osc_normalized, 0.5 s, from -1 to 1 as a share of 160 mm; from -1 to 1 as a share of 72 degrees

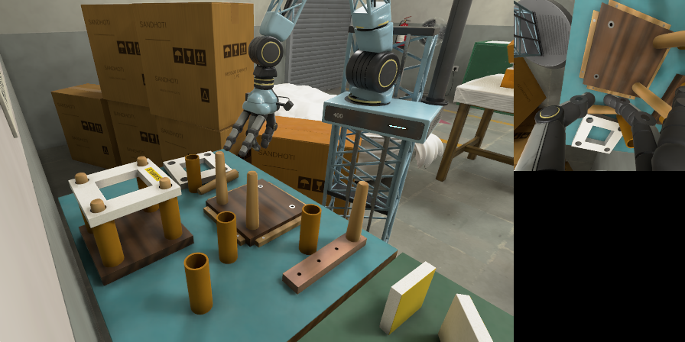R 460 -191 1075, 6 0 -100, 100 -2 6, 14, tips 0 -20 176, 30 125 157, 0 18 178, -30 125 157. Base. Camera 1185 343 1453, -70 -53 -47, -60 80 0

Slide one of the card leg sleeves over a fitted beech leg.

[0.000, 0.003, 0.002, 0.003, -0.002, -0.629, 0.81, 0.000, 0.000, 0.000, 0.000, 0.000, 0.000, 0.000, 0.000, 0.000, 0.000, 0.000, 0.000, 0.000, 0.000, 0.000]
